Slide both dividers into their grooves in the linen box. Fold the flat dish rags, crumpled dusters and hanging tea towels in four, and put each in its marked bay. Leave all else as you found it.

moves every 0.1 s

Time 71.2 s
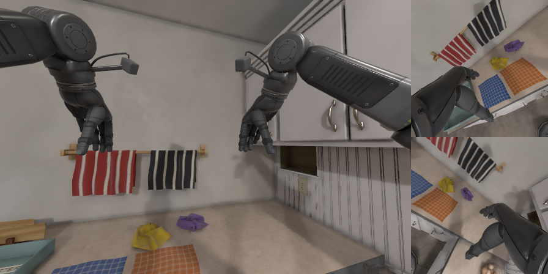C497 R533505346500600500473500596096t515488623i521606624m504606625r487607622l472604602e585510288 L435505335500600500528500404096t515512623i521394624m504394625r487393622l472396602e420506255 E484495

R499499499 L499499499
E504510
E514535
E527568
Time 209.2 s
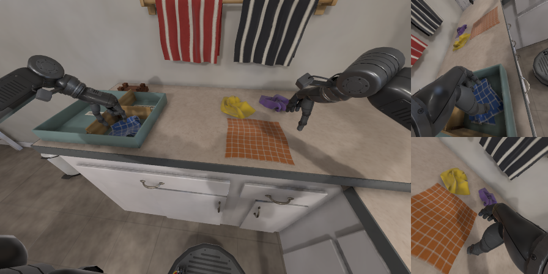C544 R580576350501600505507495600085t515497625i522596626m504597626r487597622l473597606e627554266 L410589360501600501404501472036t515489625i515421625m506457575r490460566l478461560e376552281 E508542

L499524495500508500500
L500526497t500496500
L501525498t501494499i501507499m500500499r500500499l501500499
L501521498t500499500i501500500r500501500l501500500
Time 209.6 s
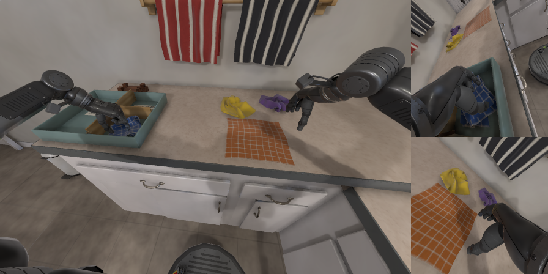C544 R580576350501600505507495600085t515497625i522596626m504597626r487597622l473597606e627554266 L410599359501600500403501476028t515484624i515425625m506457574r490460566l479461560e376555281 E508542

L500514498t500499500i500499500
Lt500501500
L500501499m500500501
Lr500499500
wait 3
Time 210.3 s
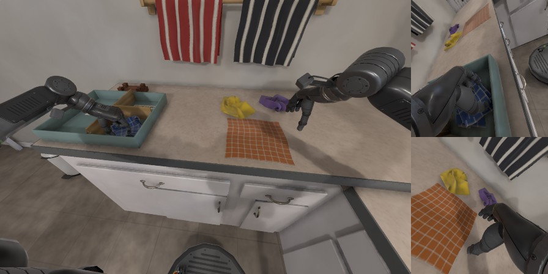C544 R580576350501600505507495600085t515497625i522596626m504597626r487597622l473597606e627554266 L410602359501600501403501476030t515484624i515422625m506457575r490460566l479461560e375556281 E508542

L501498499
L502498499
hold
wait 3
L500500498
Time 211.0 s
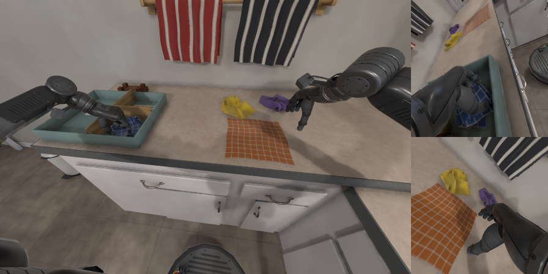C544 R580576350501600505507495600085t515497625i522596626m504597626r487597622l473597606e627554266 L410602359501600501403501476030t515484624i515422625m506457575r490460566l479461560e375556281 E508542

L500502498
L501503498
L501503499
L501502499
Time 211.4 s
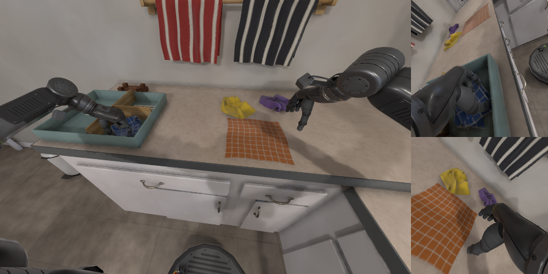C544 R580576350501600505507495600085t515497625i522596626m504597626r487597622l473597606e627554266 L410603359501600501403501476030t515484624i515422625m506457575r490460566l479461560e375557281 E508542

L500502499
L501502499
L501503499
L501503499
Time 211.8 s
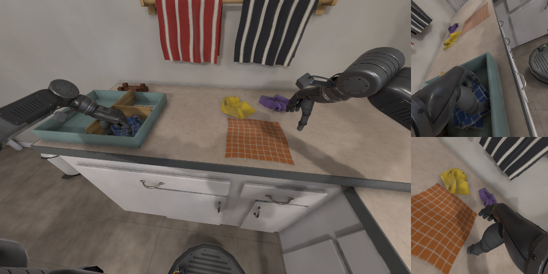C544 R580576350501600505507495600085t515497625i522596626m504597626r487597622l473597606e627554266 L410605359501600501403501476030t515484624i515422625m506457575r490460566l479461560e375557281 E508542

L500502499
L500502499
L500503499
Lt500501500
Li500499500
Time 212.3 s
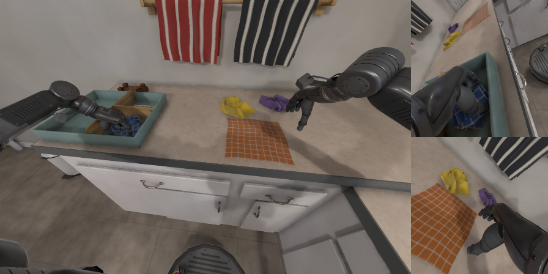C544 R580576350501600505507495600085t515497625i522596626m504597626r487597622l473597606e627554266 L410605359501600501403502476030t515485624i515422625m506457575r490460566l479461560e375557281 E508542

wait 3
Lt500501501
L500503499
Lt500497500i500502500
Lt501489498i501510499m500500498r500500498l500500498
Lt501481496i502518497m500500497r500500497l500500497
Lt502481497i502519497m500500497
Lt501484497i502517497m500500497r500500497l501500497
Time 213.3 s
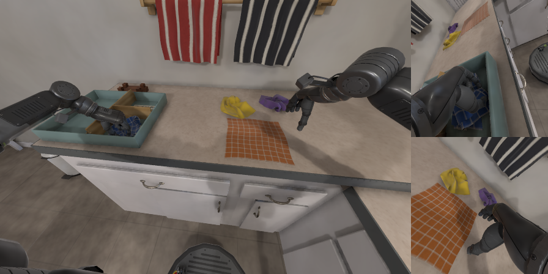C544 R580576350501600505507495600085t515497625i522596626m504597626r487597622l473597606e627554266 L410606359501600501403501476008t516470622i517436623m506457572r490460564l479461557e375557281 E508542

L500502499t500494499i500506499m500500497r500500497
Lt500499501i500500501m500500497l501499498
L501502499t500502502i499497502m500500497r500500497l500500498
Lt500504502i499496502m500500497l500500498
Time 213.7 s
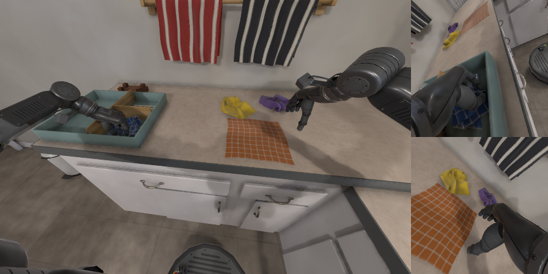C544 R580576350501600505507495600085t515497625i522596626m504597626r487597622l473597606e627554266 L410606359501600501403501476000t516464622i517442623m506456568r491460561l479460555e375558281 E508542

Lm500500497r499499498l500499498
L500503499m500500499l500499499
Lt500507502i499493502m500500502r500500502l500500502
Lt499512502i498489502m500500504r500502503l500501503
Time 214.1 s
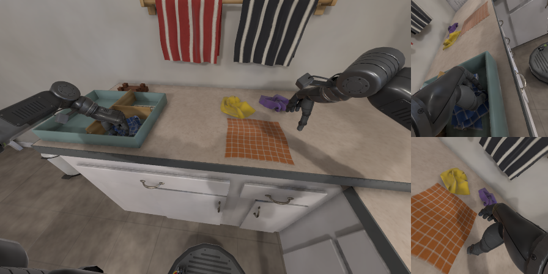C544 R580576350501600505507495600085t515497625i522596626m504597626r487597622l473597606e627554266 L410606359501600501403501476002t516465622i516441624m506457567r490460560l479460554e375558281 E508542

Lt499513502i498487502m500500504r500501506
Lt499514502i498486502l500500502
Lt500514502i499486502m500500502l500500502
Lt500513501i499487501m500500502
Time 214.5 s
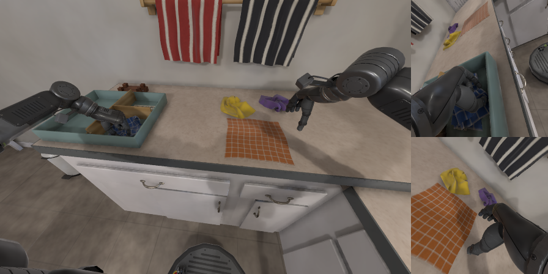C544 R580576350501600505507495600085t515497625i522596626m504597626r487597622l473597606e627554267 L410606359501600501403501476014t515473623i515432625m506457571r490460565l478461557e375558281 E508542

Lt500513502i499488501m500500502r500499501l500500502
Lt500512502i499489501m500500502
Lt500511502m500500502
Lt500503501i500499500l501500501
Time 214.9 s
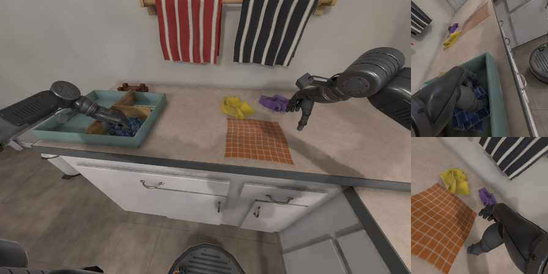C544 R580576350501600505507495600085t515497625i522596626m504597626r487597622l473597606e627554267 L410605359501600501403501476022t515477624i515424626m506457573r490460566l478461559e375557281 E508542

L498504499t501491498i501511498r500500499l501500500
Lt502479495i503523495m500500497r500500497l501500498
Lt503469489i504532490
Lt505463485i505531487m500500497r500500497l501500497
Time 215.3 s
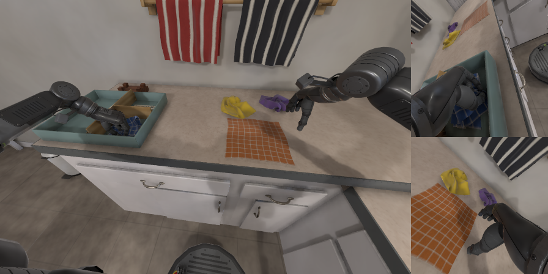C544 R580576350501600505507495600085t515497625i522596626m504597626r487597622l473597606e628554267 L410606359500600501403501476000t516463621i517445621m506457571r490460564l479460557e375557281 E508542

Lt503476490i503518492m500500497r500500497
Lt502485495i502510497m500500497l500500498
Lt501491498i501504499m500500497r500500497l500500498
L501502500t500495499i500502500m500500497l500500498
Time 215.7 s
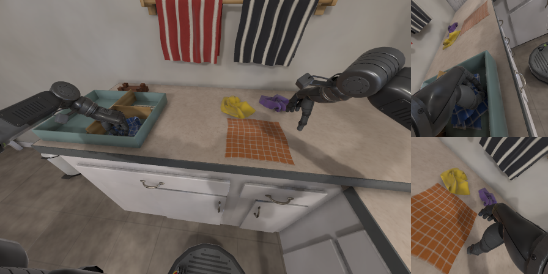C544 R580576350501600505507495600085t515497625i522596626m504597626r487597622l473597606e627554266 L410606359501600501403501476000t516460622i517445622m507457568r490460560l479460554e375558281 E508542

L501503500t500498500i499500501m500500497r500500497l500499498
Lt500500501i499498502m500500497l500499498
Lt500501501i500497501m500499498r500499498
L501503500t500501501r500499500
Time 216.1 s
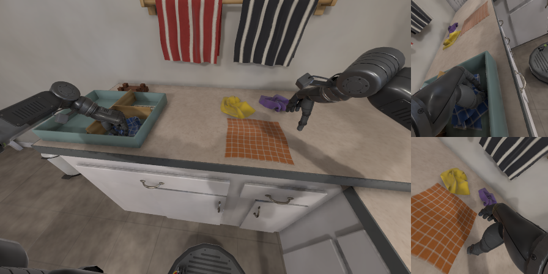C544 R580576350501600505507494600085t515497625i522596626m504597626r487597622l473597606e627554267 L410606359501600501403501476000t516461622i517443623m507456564r490459558l479459552e375558281 E508542

Lt499504501i499495501m500500502r500500502l500500502
Lt499509502i498493502m500501507r500501506l501501505
L501503499t499510502i498493502m500501506l500501504
Lt499511502i499492502
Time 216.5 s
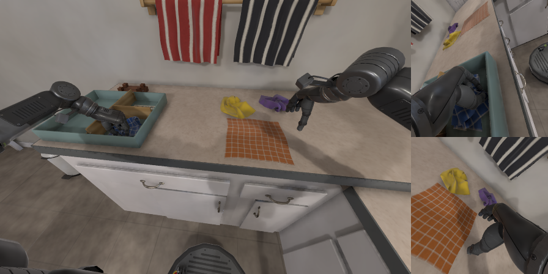C544 R580576350501600505507495600085t515497625i522596626m504597626r487597622l473597606e627554267 L410606359501600501403501476000t516464623i516440624m507457570r490460563l479460556e375558281 E508542

Lt499512502i499492502m500500502r500500502l500500502
Lt499512502i499491502m500500502r500500502
Lt499513502i498491502
Lt500503501i499497501m499499503l500500502
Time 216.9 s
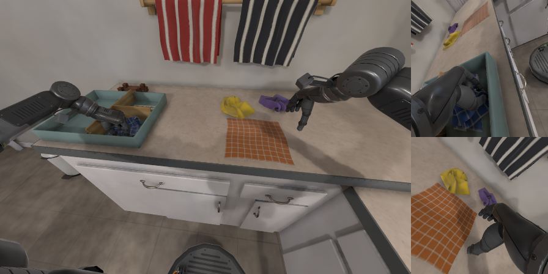C544 R580576350501600505507495600085t515497625i522596626m504597626r487597622l473597606e627554267 L410606359501600501403501476006t515468623i516438625m507457572r491460565l479460558e375558281 E508542

Lt500496499i500504499m499500501r500499500l500500501
Lt501489498i501509498m500500498r500500497l500500498
L499503500t502486496i502512496
Lt502480494i503518493m500500497r500500497
L498503499t502482493i504520492m500500497r500500497l501499498
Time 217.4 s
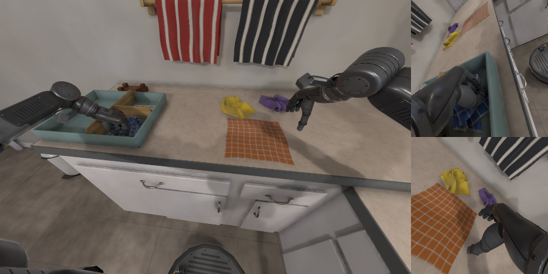C544 R580576350501600505507495600085t515497625i522596626m504597626r487597622l473597606e627554266 L410606359501600501403501476000t516459621i516443623m507457570r491460562l478460557e375558281 E508542

Lt501488496i502514495m500500497l501499498
L499503498m500500497r500500497l501499498
Lt500491497i497511496m500500497r500500497l500500498
Lt501494499i500507498m500500497l500500498
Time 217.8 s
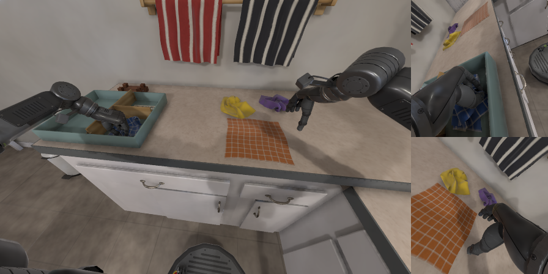C544 R580576350501600505507494600085t515497625i522596626m504597626r487597622l473597606e627554267 L410606359501600501403502476000t514459622i516444624m506457567r491460559l479459554e375558281 E508542

L498504500t502488496i502512495m500500497r499499498l500500498
Li502513495m500499498l500499498
Lt504481492i504520491
Lt504477489i505524488m500499499r500499499
L498503500t506468482i507532481r500498499
Lt506466480i507534479
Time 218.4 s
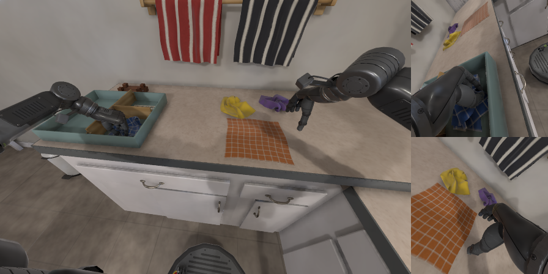C544 R580576350501600505507495600085t515497625i522596626m504597626r487597622l473597606e627554267 L410606359501600501403502476000t514459622i516445624m507455563r490459557l478458552e375558281 E508542

L499504500t507465479i508535478
Lr500499499
Lt506465479
hold
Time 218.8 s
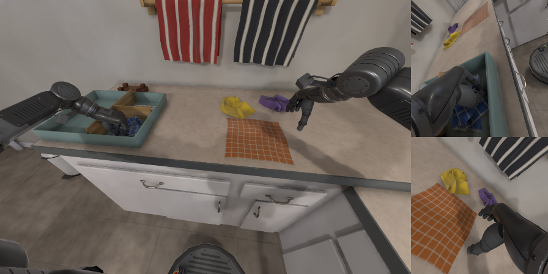C544 R580576350501600505507495600085t515497625i522596626m504597626r487597622l473597606e627554267 L410606359501600501403502476000t514458622i517445624m507455563r490457556l478458551e375558281 E508542

L499503500i508535478
Lt507464478
L499503500
hold
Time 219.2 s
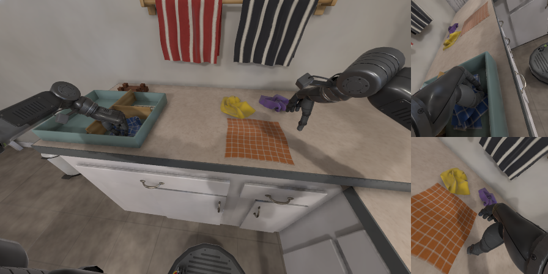C544 R580576350501600505507495600085t515497625i522596626m504597626r487597622l473597606e627554267 L410606359501600501403502476000t514458622i516445624m507455563r490457556l478458551e375558281 E508542

hold
hold
Lm500499499
Li508535477
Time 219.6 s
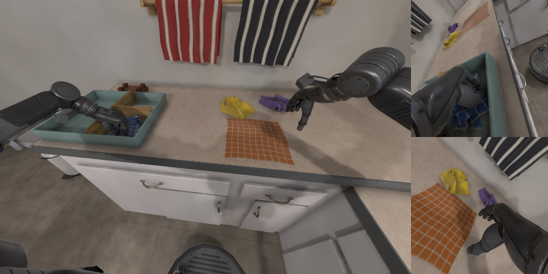C544 R580576350501600505507495600085t515497625i522596626m504597626r487597622l473597606e627554267 L410606359501600501403501476000t514459622i517446624m507455563r490457556l478458551e375558281 E508542

hold
hold
hold
hold
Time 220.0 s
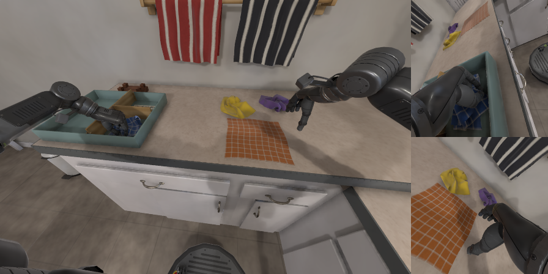C544 R580576350501600505507495600085t515497625i522596626m504597626r487597622l473597606e627554266 L410606359501600501403501476000t514459622i517446624m507454562r490457556l478458551e375558281 E508542

hold
hold
L499496499
L499488500
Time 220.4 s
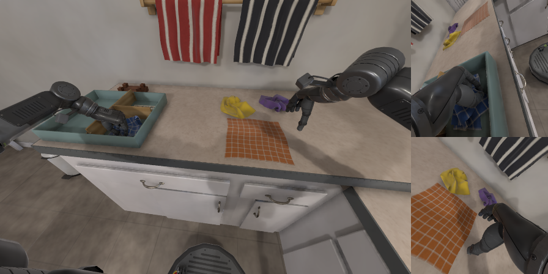C544 R580576350501600505507495600085t515497625i522596626m504597626r487597622l473597606e627554266 L410606359501600501403501476000t513459622i517446624m507454562r490457556l478458551e375558281 E508542

L499476501
L500466502
L501459504500499500500
L502457505
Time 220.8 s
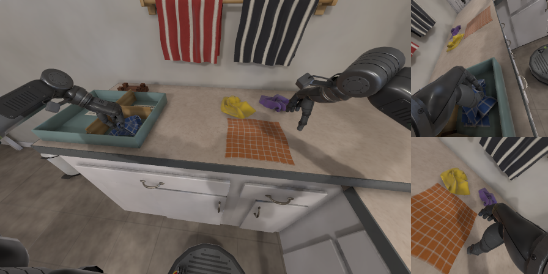C544 R580576350501600505507495600085t515497625i522596626m504597626r487597622l473597606e628554266 L410595360501600501403501476000t513459622i517446623m507455562r490457556l478458551e376555282 E508542

L502455506500497501500
L502455507500496501500
L502455508499494501500e510482511
L503457508499493501500e510481510
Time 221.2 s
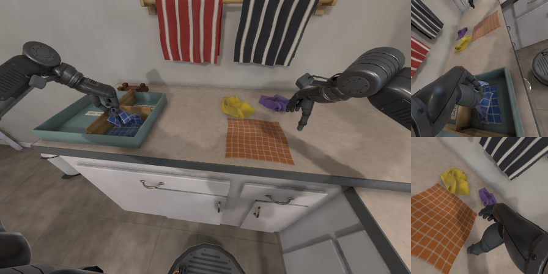C544 R580576350501600505507495600085t515497625i522596626m504597626r487597622l473597606e627554266 L410579363500600500404500471000t513459622i517446623m507455562r490457556l478458551e379550286 E508542

L503457508500493501500e510480509
R501500498 L502459506500492501500
L502459505500491500500
L503461504500489500500
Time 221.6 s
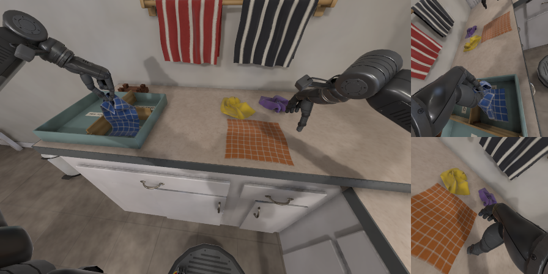C544 R580577350501600505507495600085t515497625i522596626m504597626r487597622l473597606e628554266 L411563367500600499408499461000t513459622i517446623m507455562r490457556l478458551e383544290 E508542

L504460503500487500500
L507459503500484501500
L508461502500482501500
L510465501501481501500
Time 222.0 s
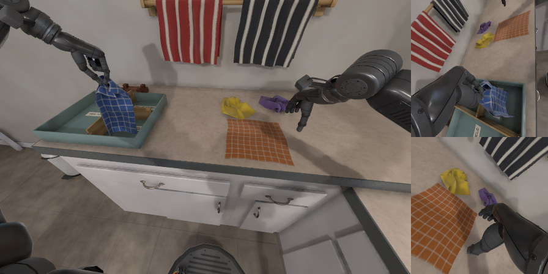C544 R580577350501600505507495600085t515497625i522596626m504597626r487597622l473597606e628554266 L413549368499600499418499443000t513459622i517446623m507455562r490457556l478458551e386538291 E508542

L510471500501481500500e502485495
L511478499501481500500
L512485498500482500500i508535478
L515490497500483500500
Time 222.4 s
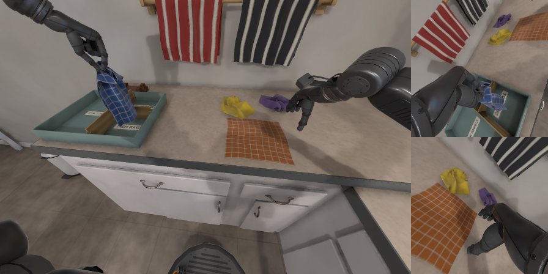C544 R580576350501600505507495600085t515497625i522596626m504597626r487597622l473597606e627554266 L417539368499600499435499424000t513459622i517446623m507455562r490457556l478458551e386532289 E508542

L519493497501483500500
L522494496501483500500t508463478
L525494495500483500500i508535477
L528495495500483500500
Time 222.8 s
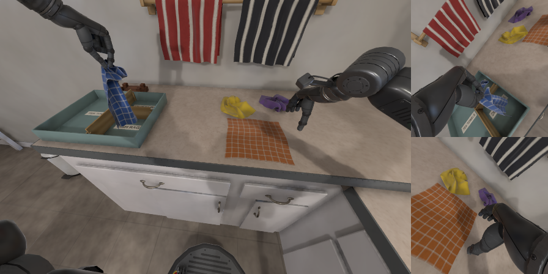C544 R580576350501600505507495600085t515497625i522596626m504597626r487597622l473597606e627554266 L425537367500600500454500411000t512459623i517447624m507455562r490457556l478458551e386531288 E508542

L532496495500483500500
L534496495500483500500e510487504
L535496494500484500500e512485505
L533497494500486500500e513486506
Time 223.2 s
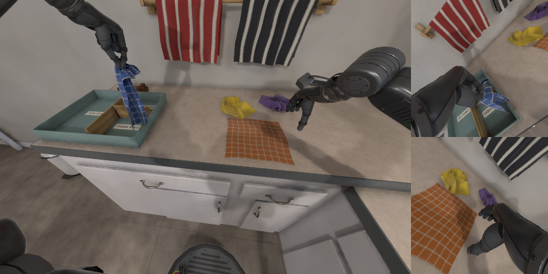C544 R580576350501600505507495600085t515497625i522596626m504597626r487597622l473597606e627554266 L435536366499600499472499404000t512459623i517447624m507455562r490457556l478458551e389526289 E508542

L528498495500488500500
L521499496500491500500
L512499497500495500500
Li508535477
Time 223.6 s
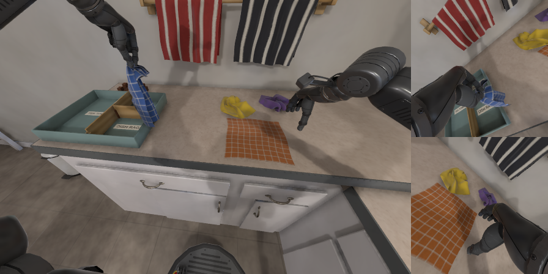C544 R580576350501600505507495600085t515497625i522596626m504597626r487597622l473597606e627554266 L446535365499600499487499401000t512459623i517447624m507455562r490457556l478458551e393523292 E508542

hold
hold
Lt510462478
hold
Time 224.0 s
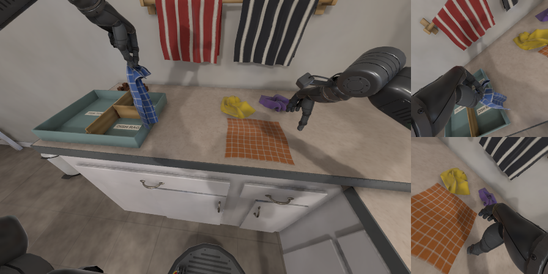C544 R580576350501600505507495600085t515497625i522596626m504597626r487597622l473597606e627554266 L446535365499600499488499401000t511459622i517447624m507455562r490457556l478458551e393523292 E508542

hold
L499499499i508536476
hold
hold
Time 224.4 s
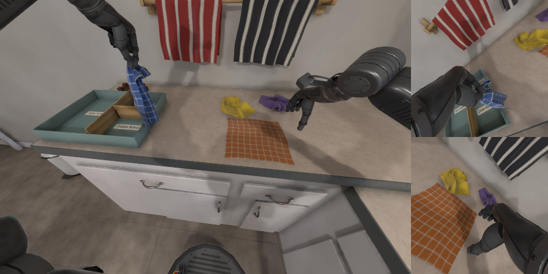C544 R580576350501600505507495600085t515497625i522596626m504597626r487597622l473597606e627554266 L446535365499600499487499401000t511458623i517447624m507455562r490457556l478458551e393523292 E508542

hold
hold
hold
hold
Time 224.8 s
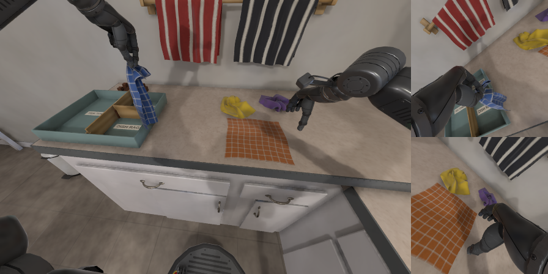C544 R580576350501600505507495600085t515497625i522596626m504597626r487597622l473597606e627554266 L446535365499600499487499401000t511458623i517447624m507455562r490457556l478458551e393523292 E508542

hold
hold
hold
hold
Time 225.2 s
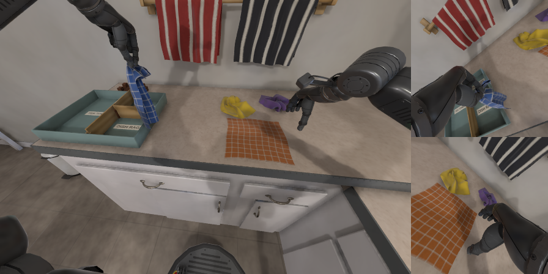C544 R580576350501600505507495600085t515497625i522596626m504597626r487597622l473597606e627554266 L446535365499600499487499401000t511458623i517447624m507455562r490457556l478458551e393523292 E508542

hold
hold
hold
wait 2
L501505500500500501500
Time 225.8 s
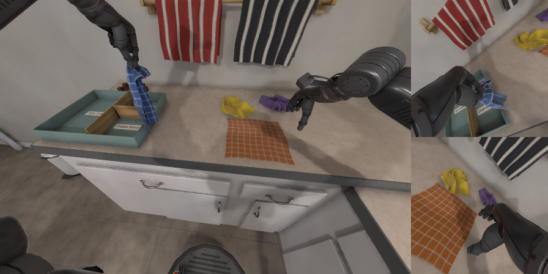C544 R580576350501600505507495600085t515497625i522596626m504597626r487597622l473597606e627554266 L446535365499600499487499401000t511458623i517447624m507455562r490457556l478458551e393523292 E508542

L501513501501500502500
L502521503501499504500
L504525503501499505500
L506526502501500506500
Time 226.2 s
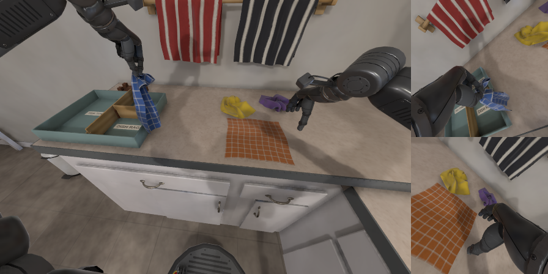C544 R580576350501600505507495600085t515497625i522596626m504597626r487597622l473597606e627554266 L446543366495600500488500401000t511458623i517447624m507455562r490457556l478458551e392525293 E508542

L510526499501500506500
L517524497501500505500e505500505
L525521496501500505500
L530516495501500505500
